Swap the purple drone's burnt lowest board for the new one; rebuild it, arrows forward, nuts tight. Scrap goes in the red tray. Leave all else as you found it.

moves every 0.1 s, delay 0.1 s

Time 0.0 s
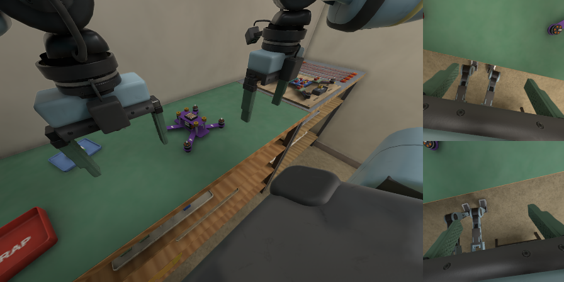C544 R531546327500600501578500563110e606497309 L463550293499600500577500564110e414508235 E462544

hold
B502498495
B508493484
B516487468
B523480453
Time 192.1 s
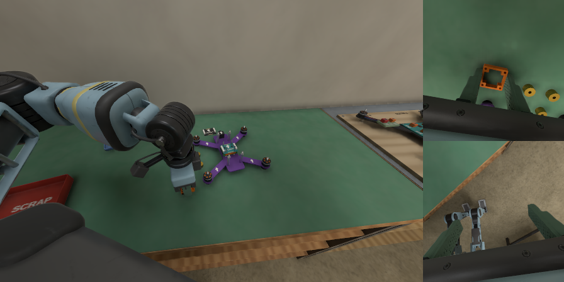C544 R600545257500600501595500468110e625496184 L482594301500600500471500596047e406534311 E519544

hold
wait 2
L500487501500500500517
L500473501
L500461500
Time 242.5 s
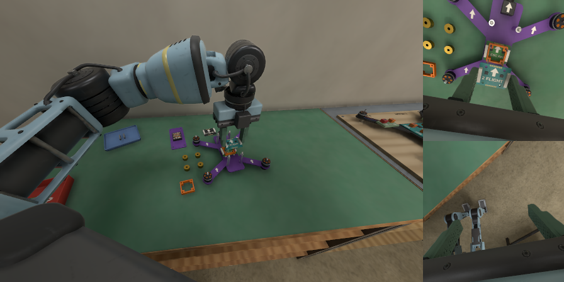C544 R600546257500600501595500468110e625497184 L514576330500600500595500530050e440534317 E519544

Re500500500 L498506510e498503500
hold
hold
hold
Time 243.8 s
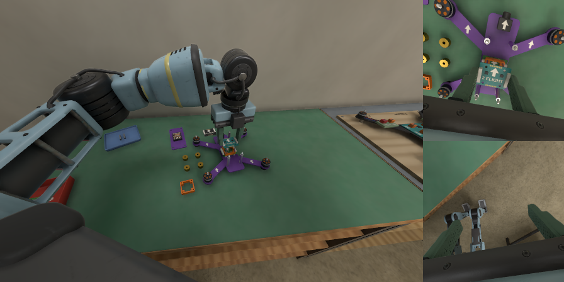C544 R600546257500600501595500468110e625497184 L514580333500600500596500529050e439536317 E519544

L500505500
L500506500
L500505500
L500505500
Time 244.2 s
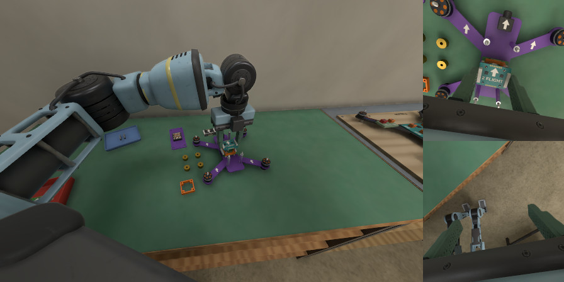C544 R600546257500600501595500468110e625497184 L514582333500600500596500529050e439538317 E519544

L500505500
L500505500
L500505500
L500506500
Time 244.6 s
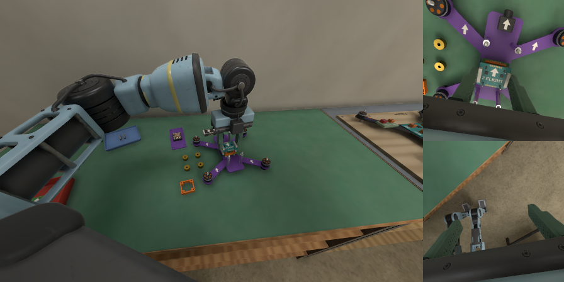C544 R600546257500600501595500468110e625497184 L514584333500600500596500529050e439539317 E519544

L500506500
L500505500
L500505500
L500505500
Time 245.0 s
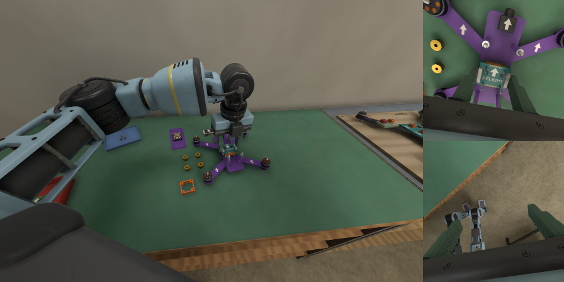C544 R600546257500600501595500468110e625497184 L514587333500600500596500529050e439540317 E519544

L500500500
hold
hold
hold
hold
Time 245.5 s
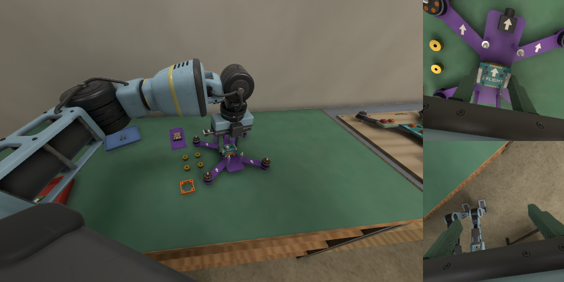C544 R600546257500600501595500468110e625497184 L514587333500600500596500529050e439540317 E519544

hold
L500500500500500500510
hold
hold
hold
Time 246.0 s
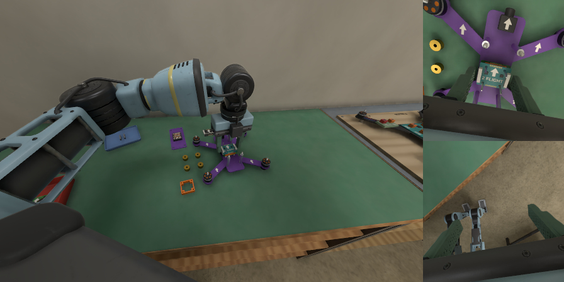C544 R600546257500600501595500468110e625497184 L514587333500600500596500529060e439540317 E519544

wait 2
L500488500
L499477499499498500500
L493471493499489500500
L485472486500477500500e485483499
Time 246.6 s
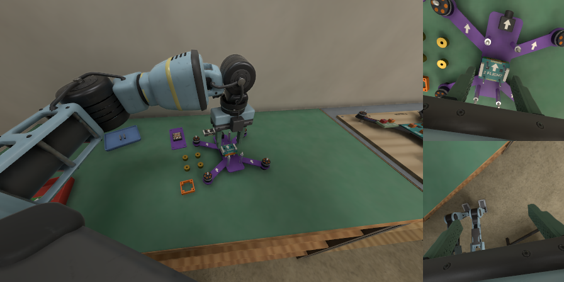C544 R600546257500600501595500468110e625497184 L513579332500600500593500536060e438536317 E519544

L476481478500466500500e472478498
L469492470500457501500e465483496
L466498466500454501500e464489495
L465500466499453500500
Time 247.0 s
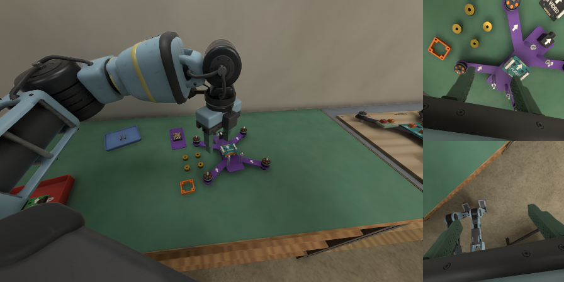C544 R600546257500600501595500468110e625497184 L501574320500600501558499581060e425529316 E519544

L465501467499453500500
L465502467499453500500
L468508468499454501500
L472516472499459501500e474499491
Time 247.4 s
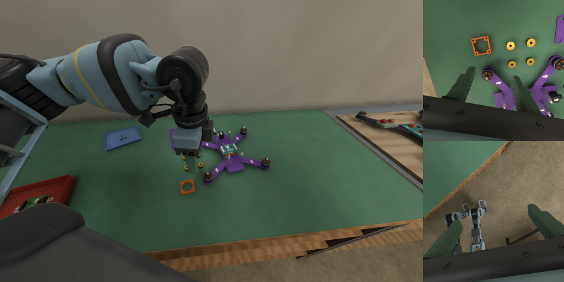C544 R600546257500600501595500468110e625497184 L487575306500600500493500600060e410528312 E519544

L484527484500475500500e484506495
L495534495500491500500e494520502
Re501499500 L500531500e500523503
L500522501
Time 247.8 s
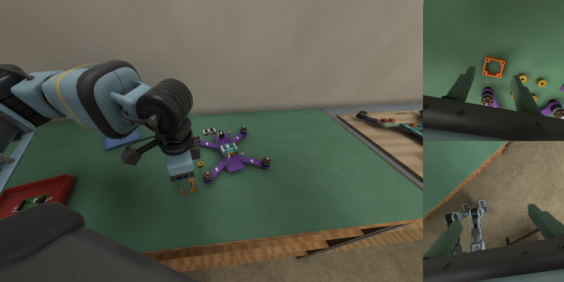C544 R600546257500600501595500468110e625497184 L482587301500600500470500596060e406534311 E519544

L500512500500500500500
hold
hold
hold
L500505500500500500493
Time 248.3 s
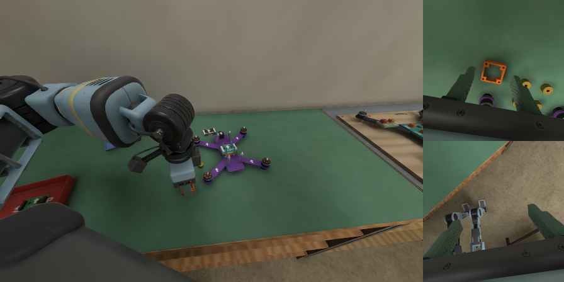C544 R600546257500600501595500468110e626497184 L482591302500600500470500596060e406536311 E519544

L500511499
L500511499
L500508500
L500505500
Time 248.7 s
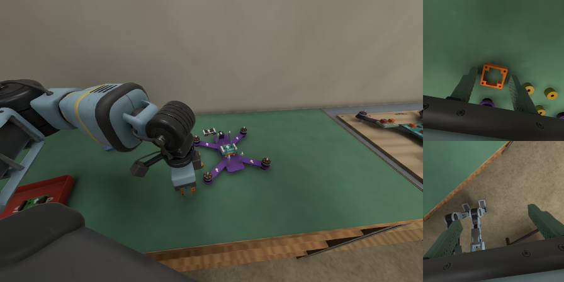C544 R600546257500600501595500468110e626497184 L482595301500600500470500596053e406538311 E519544

hold
hold
hold
L500500500500500500483
hold
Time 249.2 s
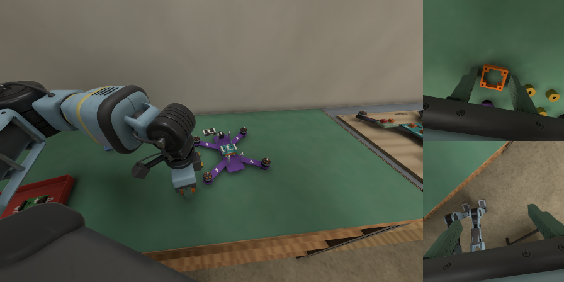C544 R600546257500600501595500468110e626497184 L482595301500600500470500596050e406539312 E519544

hold
hold
L500500500500500500497
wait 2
L500487500
L500473500
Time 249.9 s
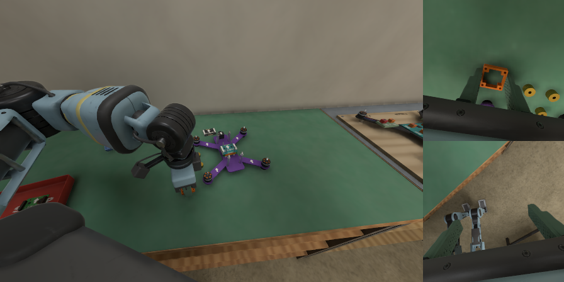C544 R600546257500600501595500468110e626497184 L482595301500600500470500596037e406538311 E519544

L500461500
Re500500501 L502456502e503476498
L513465513e513480502
L526478525e524487506
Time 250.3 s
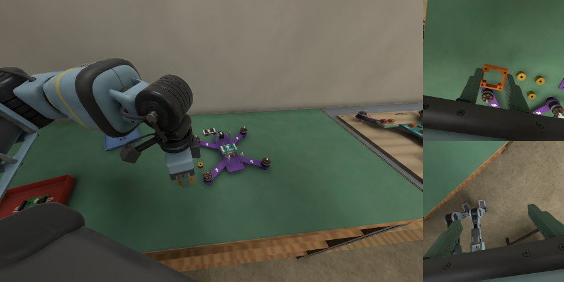C544 R600546257500600501595500468110e626497184 L483578302501600500470500595037e408529311 E519544

L533491532
L536498535
L537499536
L537501535500500500500
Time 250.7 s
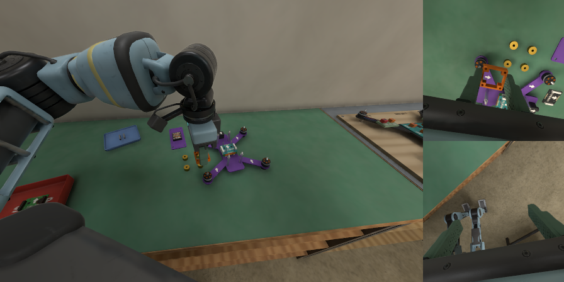C544 R600546257500600501595500468110e626497184 L497574316500600500470500595037e423528315 E519544

L535502534
L532504531
L524507523
L515509515
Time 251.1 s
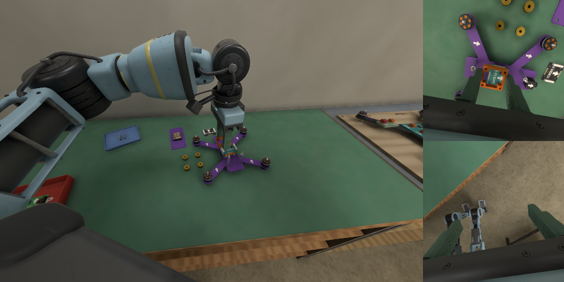C544 R600546257500600501595500468110e625497184 L511575330500600499470501595037e437529316 E519544

L507507508
hold
hold
hold
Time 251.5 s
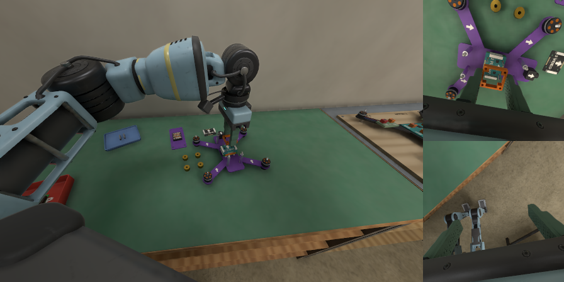C544 R600546257500600501595500468110e626497184 L514577333500600500470500596037e439530316 E519544

L500502500
L499504500
L499505499
L500505499
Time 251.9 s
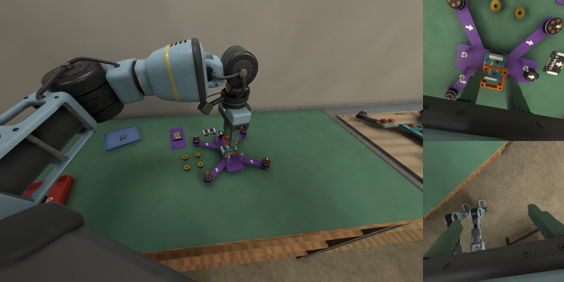C544 R600546257500600501595500468110e626497184 L514578333500600500470500595037e439531317 E519544

L500506500
L500506500
L500506500
L500506500
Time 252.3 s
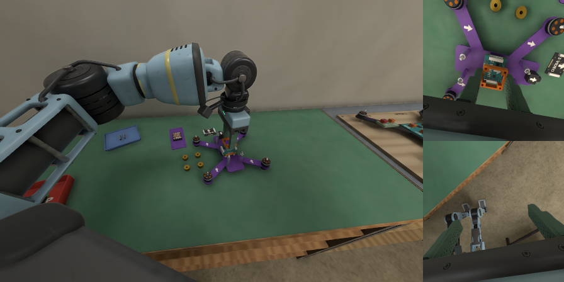C544 R600546257500600501595500468110e626497184 L514581333500600500470500595037e439532317 E519544

L500506500
L500505500
L500505500
L500505500
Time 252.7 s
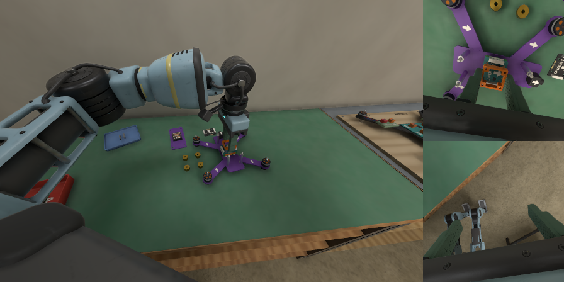C544 R600546257500600501595500468110e626497184 L514583333500600500470500596037e439533317 E519544

L500506500
L500506500e500500500
L500506500e500500500
L500505500e499501500
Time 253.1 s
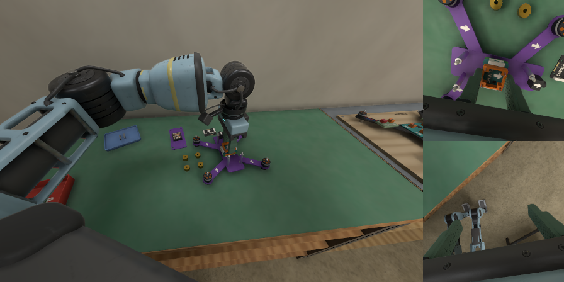C544 R600546257500600501595500468110e626497184 L514586333500600500470500596037e439534317 E519544

L500506500
L500506500
L500500500
hold
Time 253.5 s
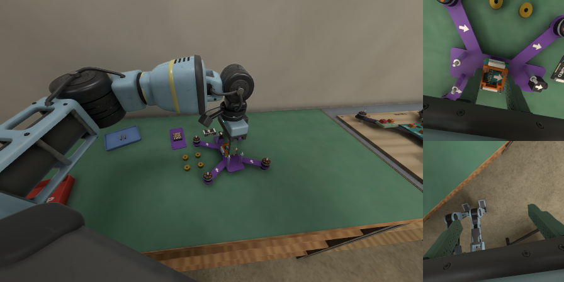C544 R600546257500600501595500468110e626497184 L514587333500600500470500596037e439535317 E519544

hold
hold
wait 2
L500500500500500500510
hold
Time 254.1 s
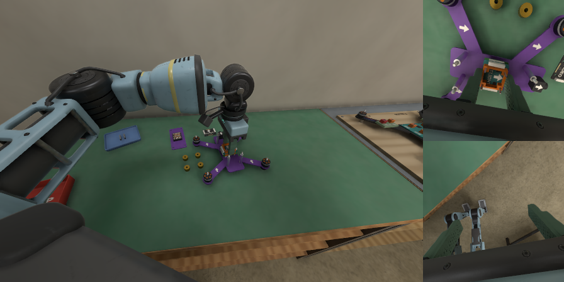C544 R600546257500600501595500468110e626497184 L514587333500600500470500596042e439535317 E519544

hold
hold
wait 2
L500489500500500500518
L499477501500502500500
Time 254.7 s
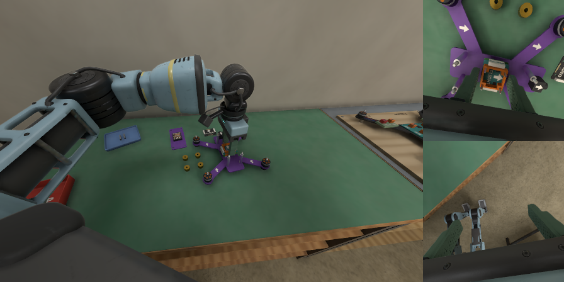C544 R600546257500600501595500468110e626497184 L514585333500600500470500595052e439534317 E519544

L497471506500511500500
L493473513500522500500
L488482523500534499500
L484492530500541499500
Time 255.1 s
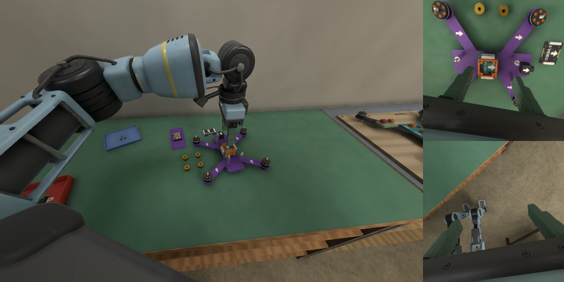C544 R600546257500600501595500468110e626497184 L511574339500600500501500600065e437530317 E519544

L482499533500544500500
L483500533501545500500
L483501533501545500500
L483502533501546500500
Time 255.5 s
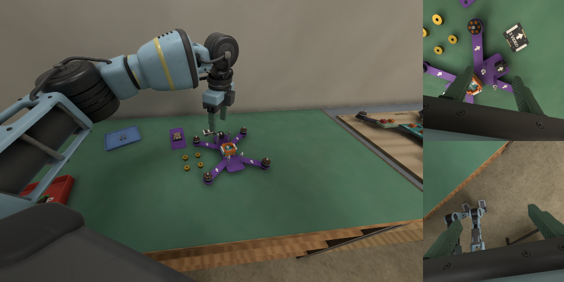C544 R600546257500600501595500468110e626497184 L503574353500600500562500579065e436531317 E519544

L484507531500545500500
L485513528500543500500
L490523518500530500500
L496533508501513500500
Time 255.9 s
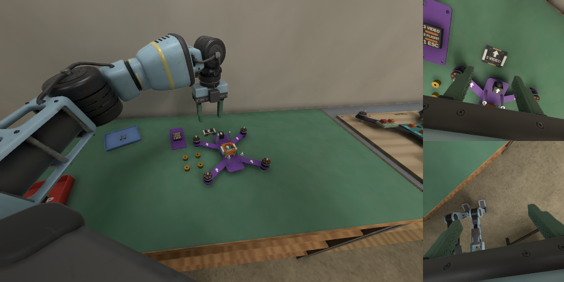C544 R600546257500600501595500468110e626497184 L496579364500600499595500532065e437535317 E519544

L499533502
L500524500e496509500
L500513499e498503500
hold
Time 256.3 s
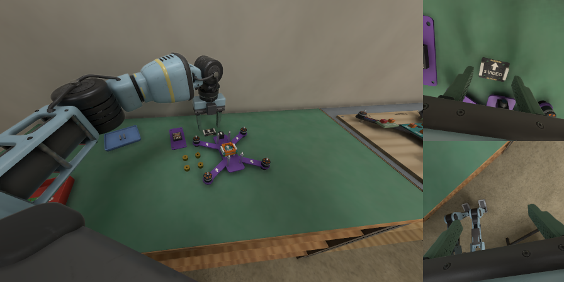C544 R600546257500600501595500468110e626497184 L496590364500600500596500529065e435540317 E519544

hold
R500501500
hold
L500504501
L500509501
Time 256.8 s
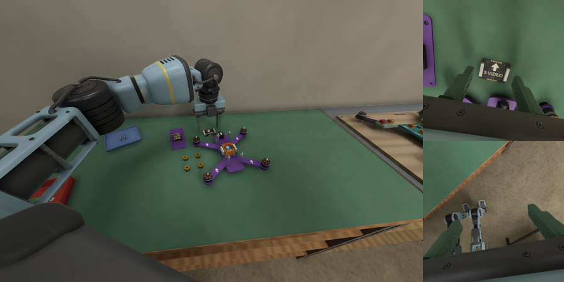C544 R600547257500600501595500468110e626497184 L496591364500600500596500529065e435540317 E519544

L500511500
L501509500
L500506500
hold
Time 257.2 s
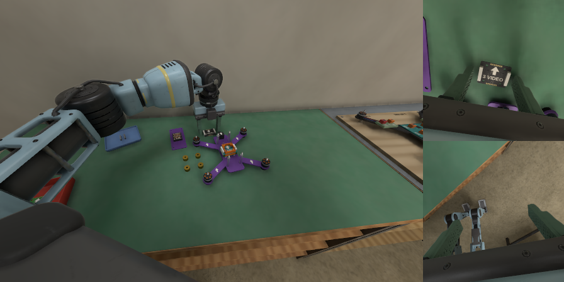C544 R600547257500600501595500468110e626497184 L496595365500600500596500529065e436542318 E519544

hold
L500500500500500499483
hold
hold
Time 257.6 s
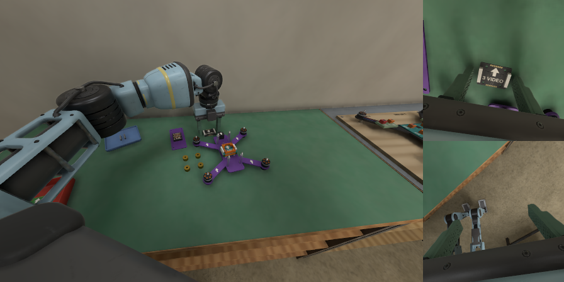C544 R600547257500600501595500468110e626497184 L496596365500600500596500529056e435542318 E519544

hold
hold
hold
L500486500
L500472500
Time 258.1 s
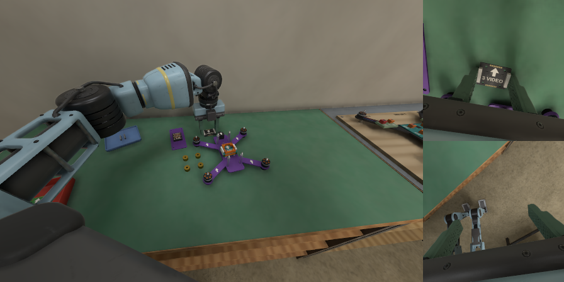C544 R600547257500600501595500468110e626497184 L496594364500600500596500529050e435541317 E519544

L501459500
L502456497
L510465482
L518481465
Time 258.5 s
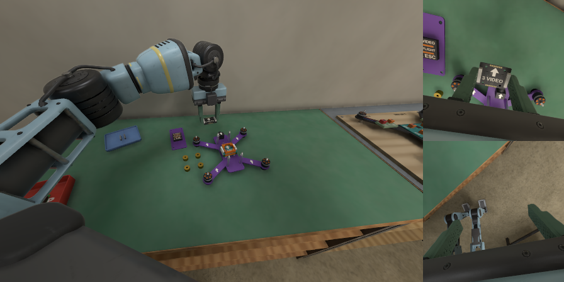C544 R600547257500600501595500468110e626497184 L498577361501600500596499529050e436533317 E519544

L523493456499500501500
L524497455
L523500456
L521503459500499500500e507498500
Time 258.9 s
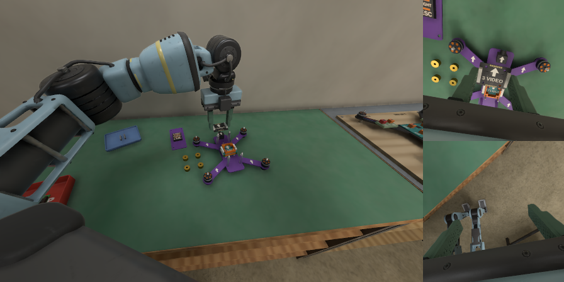C544 R600547257500600501595500468110e626497184 L508575343500600500596500529050e437532317 E519544

L516507469e507500500
L510509481e504502500
L505506491
hold
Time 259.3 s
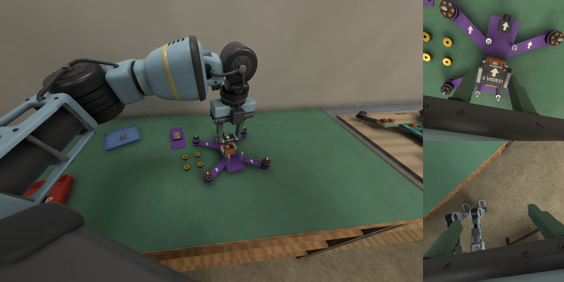C544 R600546257500600501595500468110e626497184 L514577333500600500595500530050e439532317 E519544

hold
hold
hold
L501502501
L501504501500501500500
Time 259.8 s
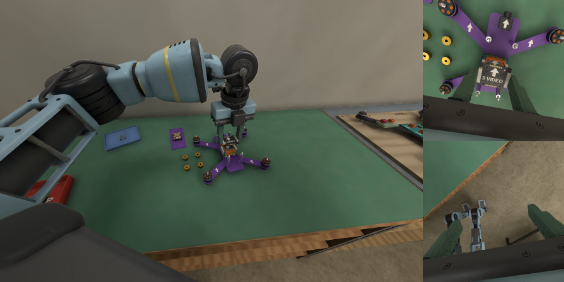C544 R600546257500600501595500468110e626497184 L514578333500600500595500530050e439532317 E519544

L501505501
L500505501
L500505500
L500505500
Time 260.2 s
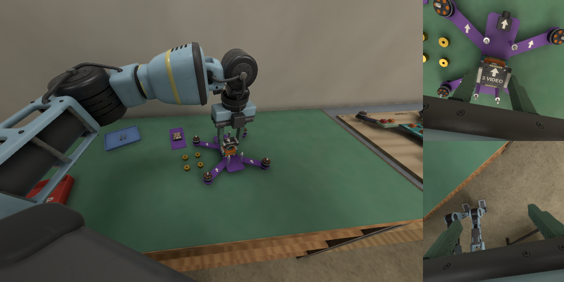C544 R600546257500600501595500468110e626497184 L514580333500600500596500529050e439533317 E519544

L500505500
L500505500
L500505500
L500505500
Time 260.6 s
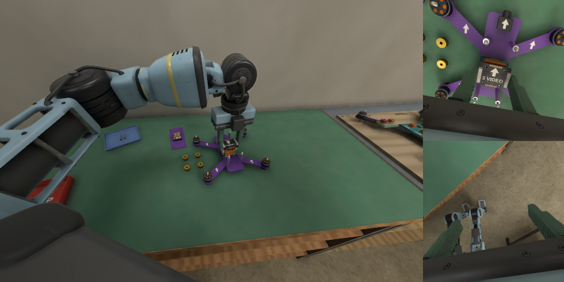C544 R600546257500600501595500468110e626497184 L514582333500600500596500529050e439535317 E519544

L500506500
L500506500
L500505500
L500504500
